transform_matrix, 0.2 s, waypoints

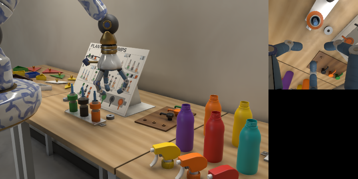R 443 -125 129, -2 -1 -100, 99 10 -2, 54, tips 0 -35 136, 30 18 136, -30 17 136. Base. Camera -228 -953 435, 67 69 -27, 72 -70 -1
matrix: -0.104 0.994 -0.018 0.443 0.994 0.104 -0.014 -0.125 -0.012 -0.019 -1.000 0.129; gripper: 0.054; thumb: 0.000 -0.035 0.136; index: 0.030 0.018 0.136; middle: -0.030 0.017 0.136
base: 0.000 0.000 0.000

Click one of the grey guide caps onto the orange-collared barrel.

matrix: -0.229 0.973 -0.017 0.459 0.973 0.228 -0.037 -0.122 -0.032 -0.025 -0.999 0.110; thumb: 0.000 -0.034 0.135; index: 0.031 0.018 0.136; middle: -0.030 0.018 0.136
